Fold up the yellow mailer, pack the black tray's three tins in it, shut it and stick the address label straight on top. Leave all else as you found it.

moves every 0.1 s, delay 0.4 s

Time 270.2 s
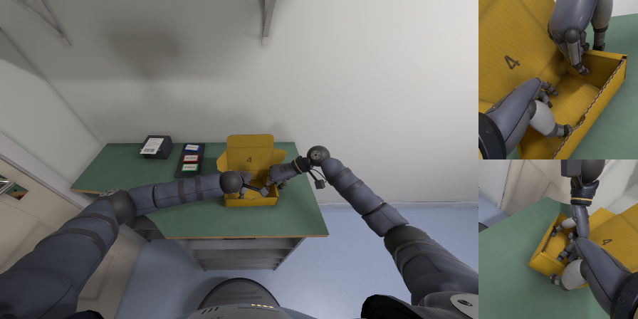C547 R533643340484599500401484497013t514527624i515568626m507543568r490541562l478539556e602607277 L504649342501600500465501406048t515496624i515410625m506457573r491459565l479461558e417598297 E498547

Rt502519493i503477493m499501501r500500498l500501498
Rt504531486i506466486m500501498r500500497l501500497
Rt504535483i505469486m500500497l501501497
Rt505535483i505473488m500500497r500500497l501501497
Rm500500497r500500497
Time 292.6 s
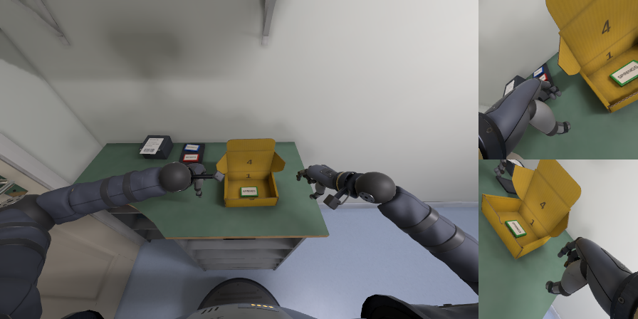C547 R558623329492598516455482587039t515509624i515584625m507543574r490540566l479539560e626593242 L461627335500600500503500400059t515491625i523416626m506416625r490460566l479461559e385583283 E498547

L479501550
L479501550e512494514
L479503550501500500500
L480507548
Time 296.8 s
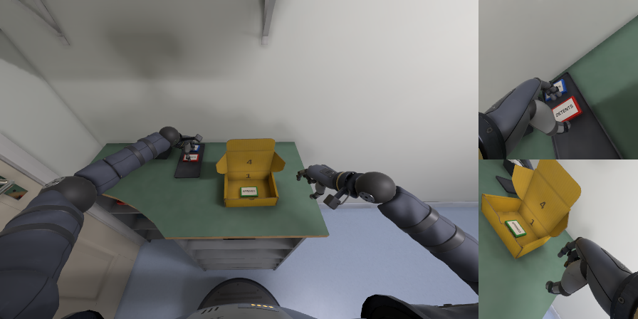C547 R558623329492598516455482587039t515509624i515584625m507543574r490540566l479539560e626593242 L436644391500600500503500400058t515490625i523417626m506417625r490460566l478461560e400584295 E498547

Lt500496500i500503500m500503501
L500501500i500502500m500502500r500500499l500500499
Lt501490499i500505499m500505499r500500497l501500498
Lt501483498i500508499m500508498l501500497
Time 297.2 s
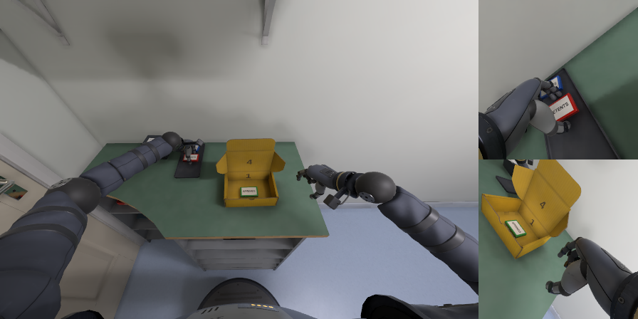C547 R558623329492598516455482587039t515509624i515584625m507543574r490540566l479539560e626593242 L436649391500600500503500400058t515490625i523417626m506417625r490460566l478461560e401585296 E498547

Lt501486498m500507499r500500497
Lt500487498i499508500m500507499r500500497l501500497
Lm500507499r500500497
Lt501485497i499509499m500509499r500500497l501499498
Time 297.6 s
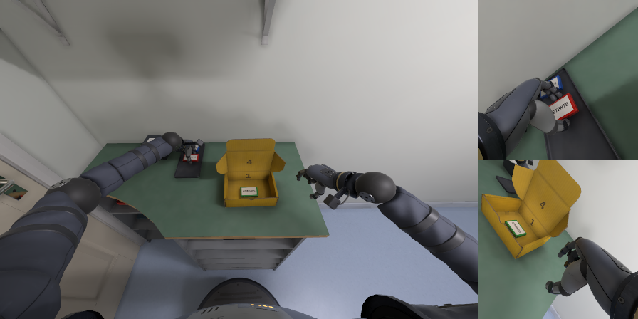C547 R558623329492598516455482587039t515509624i515584625m507543574r490540566l479539560e626593242 L436649391500600500503500400047t515483624i523421625m506421624r490460564l479461559e401585296 E498547

Lt501484497i500509499m500509499r500499497l500500498
Ll500500498
Lt501483497r500499497l500500498
hold
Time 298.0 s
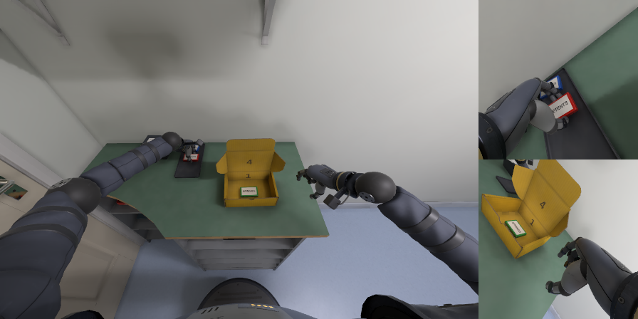C547 R558623329492598516455482587039t515509624i515584625m507543574r490540566l479539560e626593242 L436649391500600500503500400041t515480624i523424625m506424625r490460561l479461555e401585296 E498547

hold
L499487500r500499499l500499499
L500472499
L502458496
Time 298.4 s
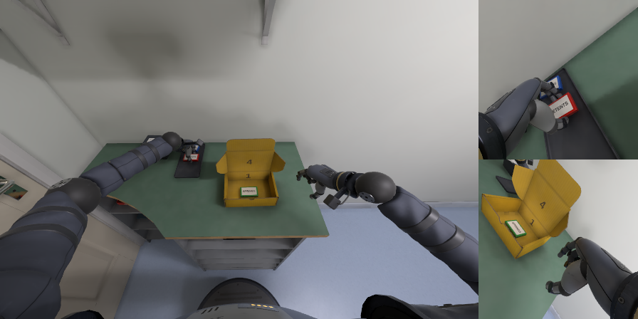C547 R558623329492598516455482587039t515509624i515584625m507543574r490540566l479539560e626593242 L436649391500600500503500400041t515480624i524424625m506424625r490459558l479461553e401585296 E498547

L504454489r499499499l500499499
L511463475e480485491
L517478461
L520490454
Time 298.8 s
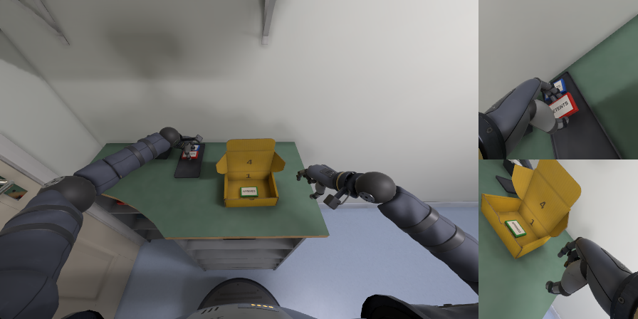C547 R558623329492598516455482587039t515509624i515584625m507543574r490540566l479539560e626593241 L436641390500600500503500400041t515480624i524424626m506424625r490458557l478460552e399583295 E498547

L520496452
L521499451
L522499450e489502488
L522499450e492502491
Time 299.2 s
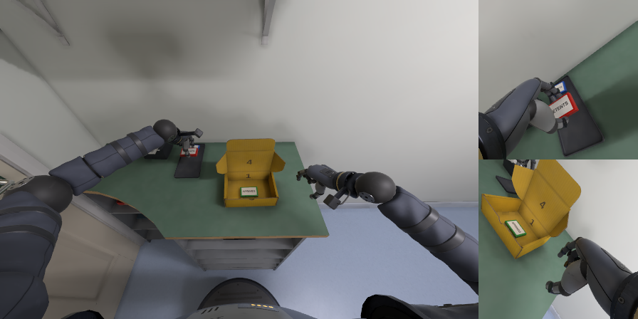C547 R558623329492598516455482587039t515509624i515584625m507543574r490540566l479539560e626593242 L441628378500600501503501400041t515480624i524424626m506424625r490457556l478459551e391577292 E498547

L522499451e495504493
L522500451499499499500e498506495
L522500451
L526500454t502483496m500509497r500499500
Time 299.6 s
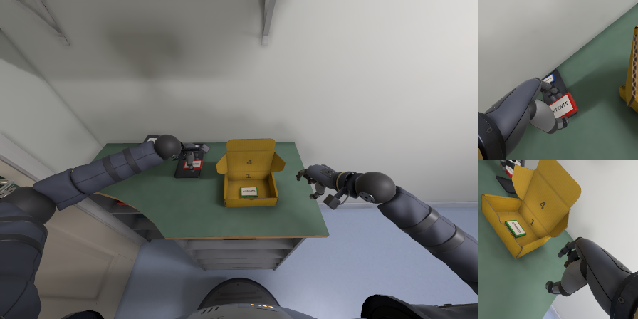C547 R558623329492598516455482587039t515509624i515584625m507543574r490540566l479539560e626593242 L451627357500600501503501400041t515480624i524424626m506424625r490457556l478459551e385579285 E498547

L532500459
L542501471
L549502484e543515528
L553503495e550512530
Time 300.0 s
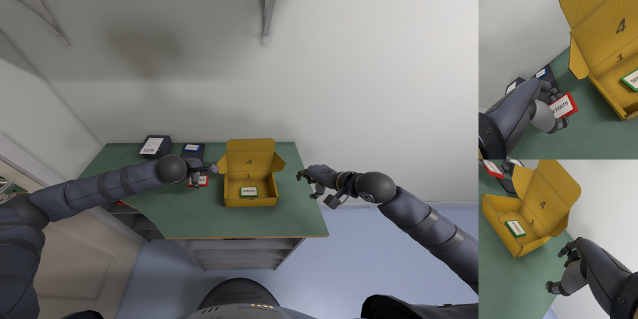C547 R558623329492598516455482587039t515509624i515584625m507543574r490540566l479539560e626593242 L460626336501600501504501400041t515480624i524424626m506424625r490457556l478459551e384581283 E498547

L553502503e553510527
L551502511e552507522
L549501519e549502519
L546501525e546498516
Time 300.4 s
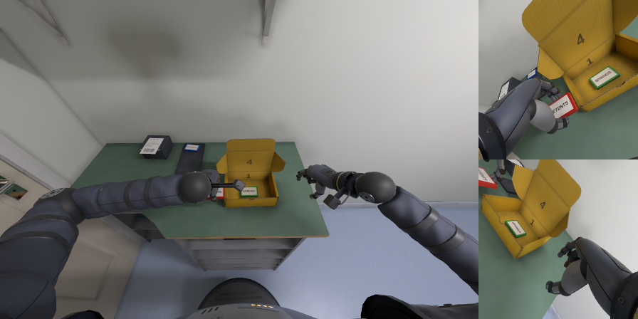C547 R558623329492598516455482587039t515509624i515584625m507543574r490540566l479539560e626593242 L479627325501600500504500400041t516480624i524424626m506424625r490457556l478459551e396588291 E498547

L541501527
L525500518
hold
L499499500
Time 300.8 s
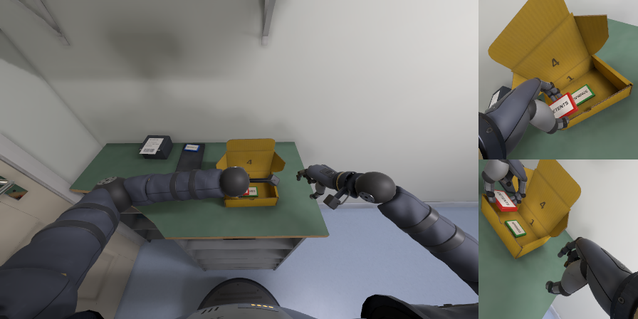C547 R558623329492598516455482587039t515509624i515584625m507543574r490540566l479539560e626593242 L501628331500600500504500400041t516480624i524424626m506424625r490457556l478459551e418591301 E498547

hold
hold
hold
L500516503
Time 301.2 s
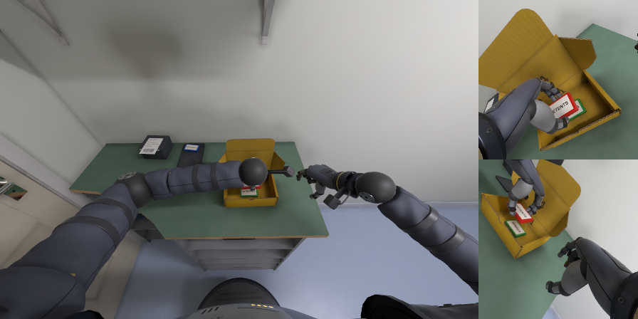C547 R558623329492598516455482587039t515509624i515584625m507543574r490540566l479539560e626593242 L509628337500600500504500400041t516480624i524424626m506424625r490457556l478459551e430590304 E498547

L499531506500499501500
L498535506
L499531505e501509495
L500523503
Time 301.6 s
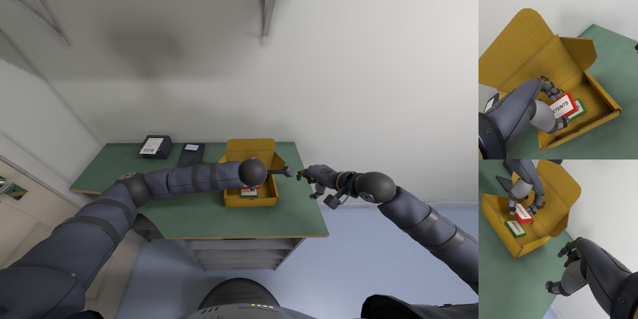C547 R558623329492598516455482587039t515509624i515584625m507543574r490540566l479539560e626593242 L509628337501600500504500400041t516480624i524424626m506424625r490457556l478459551e430590304 E498547

L500514501500500500500t501487498i499507499m500507499
L500506499t500496500i500502500m500502500
Lt500501500i500499500m500499500
Lt500502500i500498500m500498500
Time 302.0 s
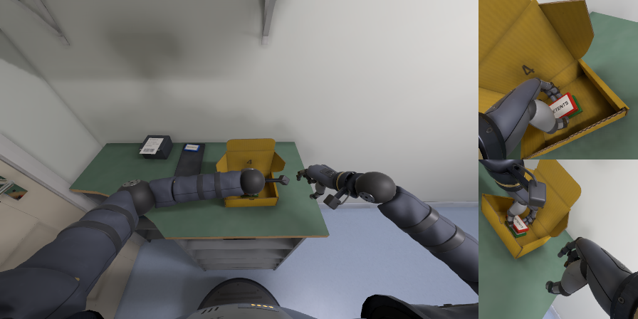C547 R558623329492598516455482587039t515509624i515584625m507543574r490540566l479539560e626593242 L509643340499600500505500400041t516480624i524424626m506425625r490457556l478459551e430595301 E498547

Lt500503500i500496500m500497500
Lt500503500i500496500m500496500
Lt499506500i500496500m500495500r500502503l500500503
Lm500497500r500501503l500501503
